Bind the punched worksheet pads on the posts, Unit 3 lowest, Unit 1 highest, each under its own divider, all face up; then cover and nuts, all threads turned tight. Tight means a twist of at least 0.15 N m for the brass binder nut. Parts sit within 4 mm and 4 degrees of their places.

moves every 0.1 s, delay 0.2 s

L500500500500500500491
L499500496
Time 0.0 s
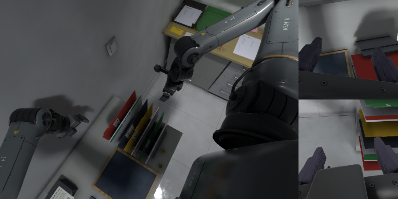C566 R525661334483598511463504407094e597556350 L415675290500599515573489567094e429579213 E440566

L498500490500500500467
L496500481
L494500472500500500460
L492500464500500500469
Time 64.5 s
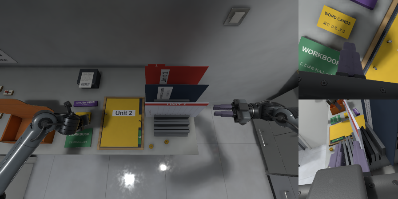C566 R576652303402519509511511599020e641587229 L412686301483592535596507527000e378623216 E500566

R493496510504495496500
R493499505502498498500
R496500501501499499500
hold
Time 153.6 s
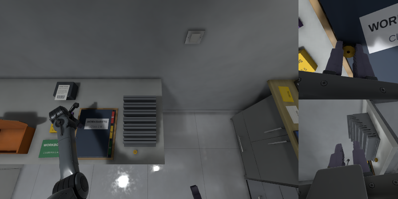C565 R552691228475503597510599500020e604621160 L387721308500600500580500440022e429647229 E500566

L502500500499552500500
L502500500500553500500
L502500500500553500500
L502500499500552500500e483497502
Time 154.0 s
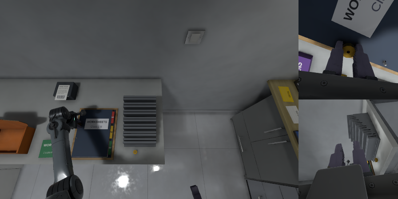C565 R552691228475503597510599500020e604622160 L387721308500600500524500403022e425647228 E500566

L502500499500552500500
L502500499499552500500
L502500499499553500500
L502500499500553500500
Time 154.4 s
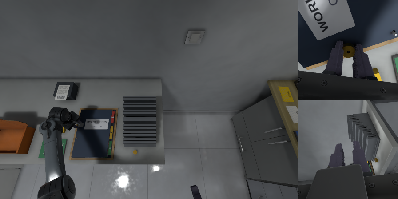C565 R552691228475503597510599500020e604621160 L387721308500600501438500421022e418646228 E500566

L502500499500552500500
L502500499500552500500
L501500499500553500500
L501501499500553501500
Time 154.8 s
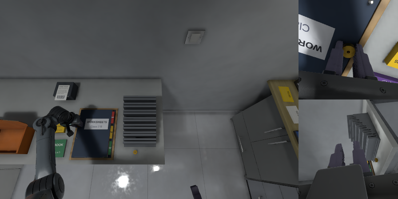C565 R552691228475503597510599500020e604621160 L388721308500600501401500489022e409642230 E500566

L501501499500552501500
L501501499500552500500
L501501499499552500500
L500501499500552501500
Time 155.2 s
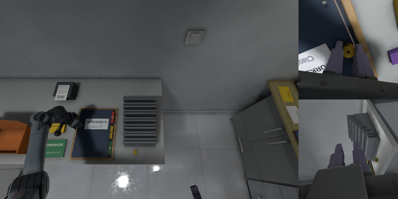C565 R552691228475503597510599500020e604621160 L388721308500600501417500556022e399637233 E500566

L500501499500552500500
L500501499500553500500
L500501499500553500500
L500501499500553500500
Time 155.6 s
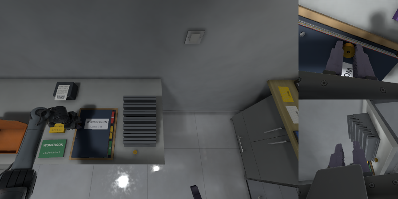C565 R552691228475503597510599500020e604621160 L388721308500600500492500600022e391631235 E500566

L500501500500553500500e492491505
L500501500500553501500
L500501500500553500500
L500501500500549500500
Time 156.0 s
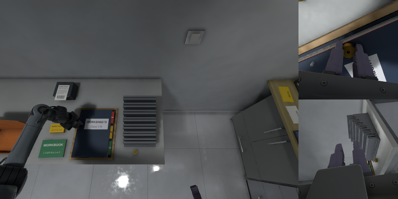C565 R552691228475503597510599500020e604622160 L388721308500600500558500581022e386626238 E500566

L501501500500531500500
L501501500500512500500
hold
hold
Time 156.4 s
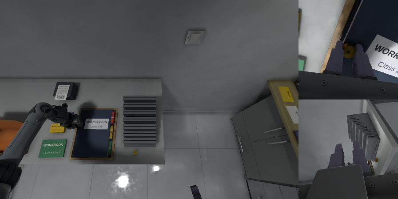C565 R552691228475503597510599500020e604621160 L388721308500600500598500520022e383622240 E500566

L501501500500509500500
L501501500500515500500
L501501500500512500500
hold
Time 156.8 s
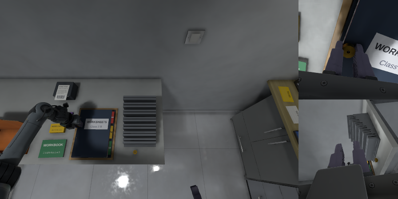C565 R552691228475503597510599500020e604621160 L388721307500600500599500514022e383621240 E500566

hold
L501501500500524500500
L501501500500542500500
L501501500500530500500
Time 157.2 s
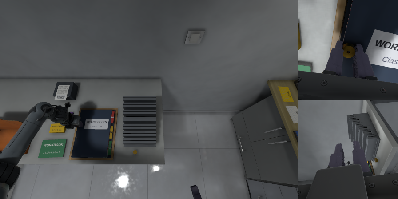C565 R552691228475503597510599500020e604621160 L388721307500600500600500505022e382621241 E500566

L501501500500512500500
hold
hold
L502501501500501500510
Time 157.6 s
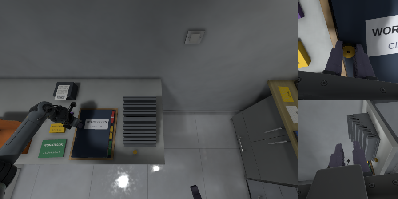C565 R552691228475503597510599500020e604621160 L387721307500600500594500465023e381618242 E500566

L502501501500501500509
hold
hold
L501500501
hold
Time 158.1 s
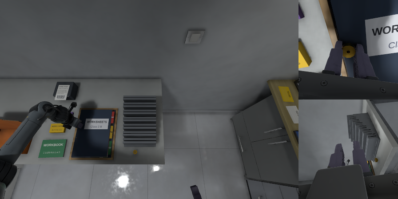C565 R552691228475503597510599500020e604621160 L388722307500600499593500464031e381618242 E500566

L499499501501496500500
L500499501501477500500
L500500500500456500500e507511494
L500501500500447500500
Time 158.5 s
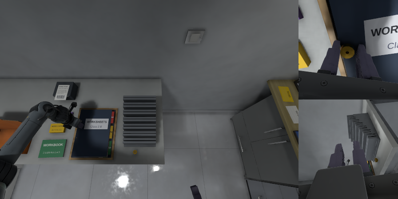C565 R552691228475503597510599500020e604621160 L388722308500600500594500466032e381618242 E500566

L501501500500446500500
L500500500500446500500
L500500500500446500500
L500500500500446500500e511512493
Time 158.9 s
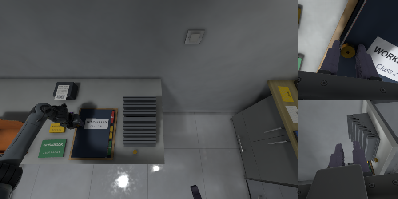C565 R552691228475503597510599500020e604621160 L388722308500600500592500539032e384623239 E500566

L500500500500446500500
L500501499500446500500
L500500500500446500500
L500500501500446500500
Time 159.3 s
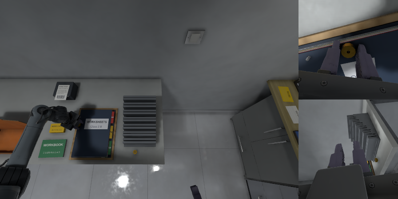C565 R552691228475503597510599500020e604621160 L388722308500600500533500594032e389628237 E500566

L500500500500446500500e518514494
L501500500500446500500
L501501500500446500500
L500500501500446501500
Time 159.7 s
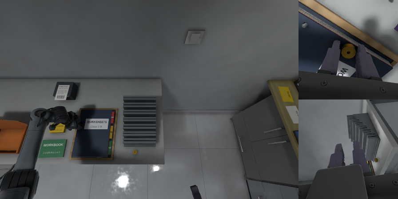C565 R552691228475503597510599500020e604621160 L388722308500600500452500588032e395634234 E500566

L499500500500446501500
L500500500500446500500
L500500500500446500500
L500500500500447500500
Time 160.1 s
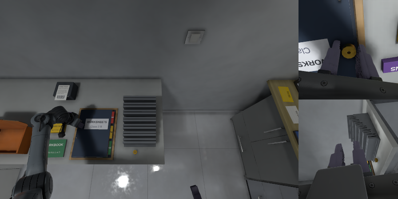C565 R552691228475503597510599500020e604622160 L388722308500600500406500533032e404640231 E500566

L500500500500447500500
L500500500500446500500
L501499500500450501500
L503494499500469501500
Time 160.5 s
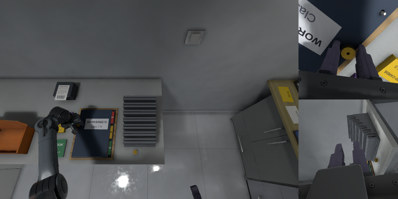C565 R552691228475503597510599500020e604622160 L388722307500600500417500444032e414644229 E500566

L507488497500487500500
L516484493500491500500
L527484489500488500503
L535488484499485500500
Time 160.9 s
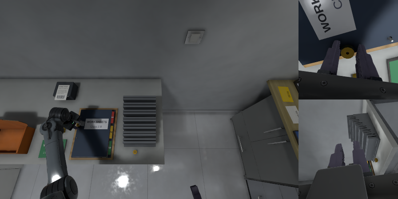C565 R552691228475503597510599500020e604622160 L389720307500600500454500411032e422647227 E500566

L537490481499483500500
L537492479500483500500
L538495478500483500504
L538497476499482500500
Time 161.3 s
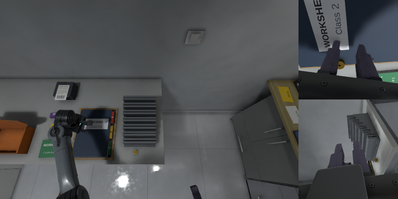C565 R552691228475503597510599500020e604622160 L401714301500600500474500404032e434650217 E500566

L537497474499482500500
L535497472500482501500
L535497470500482501500
L535498468500482500500
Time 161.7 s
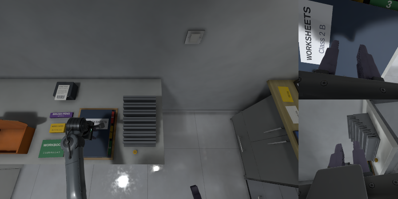C565 R552691228475503597510599500020e604622160 L420711289500600499505499400036e441650203 E500566

L534500468500482500500
L534501469500482500500
L535502472500482500500
L535503478500482500500
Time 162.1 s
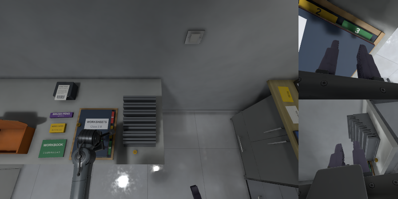C565 R552691228475503597510599500020e604622160 L436710276499600499532500405036e439648186 E500566

L536504483500482500500
L537506490500482499500
L538508495500482499500
L539509500500482500500
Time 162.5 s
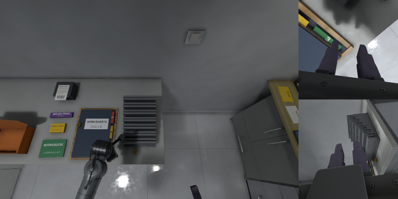C565 R552691228475503597510599500020e604622160 L451711265499600499557500418036e430645179 E500566

L538509504500483500500
L534510507501484499500
L531511507501486499500
L522510506500491500500e515506516
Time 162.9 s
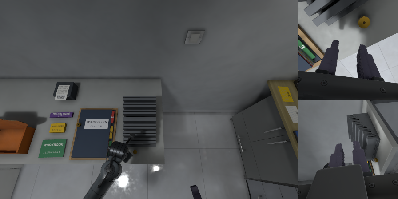C565 R552691228475503597510599500020e604622160 L468715265499600499577500437036e426647187 E500566

L513508505500495500500e514504511
L506504502
L501501500500499500500
hold
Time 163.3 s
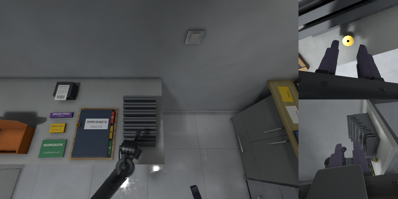C565 R552691228475503597510599500020e604622160 L478719267500600500586500449036e432649194 E500566

hold
L500505500
L499511500
L498517500e515500495
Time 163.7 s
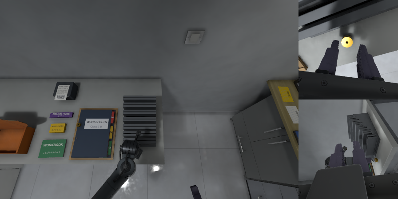C565 R552691228475503597510599500020e604622160 L479720268500600500587500450036e432649194 E500566

L498520500
L500516499
L500511500
hold
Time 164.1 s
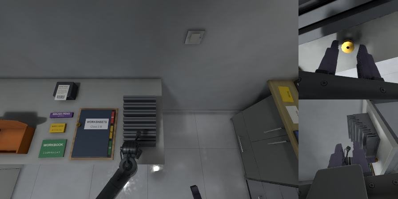C565 R552691228475503597510599500020e604622160 L478727267500600500587500450036e438649192 E500566

L500501500
L500500500
L500500500500500500464
hold
hold
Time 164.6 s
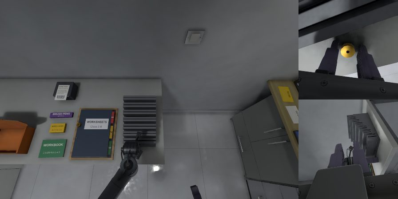C565 R552691228475503597510599500020e604622160 L478730267500600500587500450036e440649192 E500566

L500500500
hold
hold
hold
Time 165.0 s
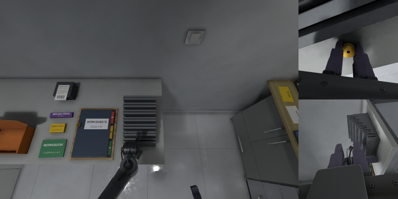C565 R552691228475503597510599500020e604622160 L478730267500600500587500450022e440649192 E500566

hold
L497494499500499500500
L492488498500497500500
L481484495500492500500e493498489
L470482493500488500500
L462483492500485500500
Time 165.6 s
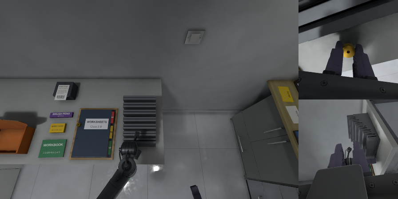C565 R552691228475503597510599500020e604621160 L477727267500600500588500452022e438649191 E500566

L457485494500483500500
L456486497500483501500
L456487501499483501500
L454489507499482500500
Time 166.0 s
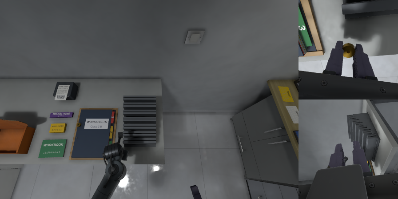C565 R552691228475503597510599500020e604621160 L461719264501600500596499473022e436647182 E500566

L455491512500482500500
L455492517500482501500
L454492521500483501500
L453493523500483501500
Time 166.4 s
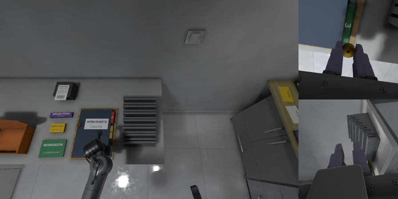C565 R552691228475503597510599500020e604621160 L438714267501600500600499503022e438646181 E500566

L454494523500483500500
L454494523500482500500
L454494521500482501500
L453495518500483501500
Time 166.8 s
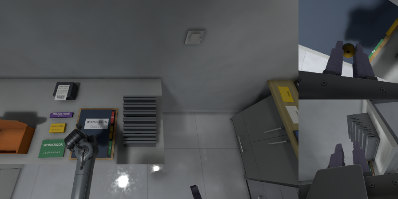C565 R552691228475503597510599500020e604621160 L420711276500600500597500526022e438649193 E500566

L454496516500483500500
L459497514500484500500
L466498511500487501500
L476502506500491501500
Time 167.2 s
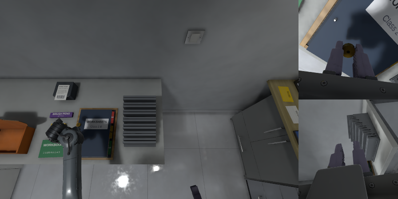C565 R552691228475503597510599500020e604621160 L397709285501600500584499554022e434651207 E500566

L486504503500495500500
L494503501500498500500
hold
L500500500
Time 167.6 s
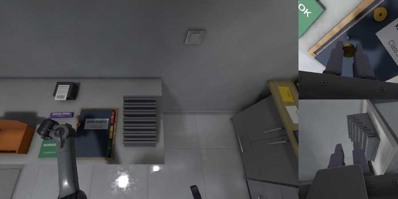C565 R552691228475503597510599500020e604621160 L388710288501600500577500564022e432650215 E500566

hold
hold
L500504500
L500509500
L501514500e512500502
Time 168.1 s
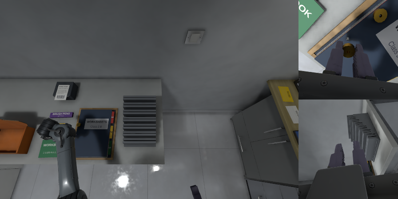C565 R552691228475503597510599500020e604621160 L388710288500600500577500564022e432650216 E500566

L500516500e513500503
L500513499e510500505
L500509501
L500506500
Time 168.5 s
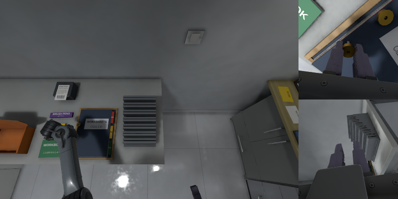C565 R552691228475503597510599500020e604622160 L388716288501600500577500564022e436650217 E500566

L500505500
hold
hold
L499500500
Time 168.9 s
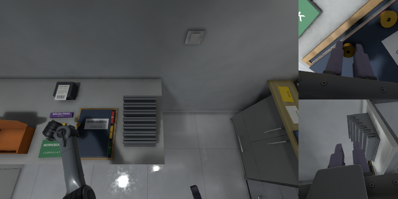C565 R552691228475503597510599500020e604622160 L388719288500600500577500564022e438650219 E500566

hold
L500500500
L501501500
hold
L500502500
